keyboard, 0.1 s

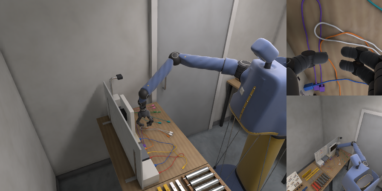R -17 1315 1447, 9 100 -4, 99 -8 11, 22, tips 0 -23 159, 15 22 160, -15 21 160. Base. Camera 1389, -2 56 83, 100 3 0

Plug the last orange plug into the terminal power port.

> a5 w11 q6 j1
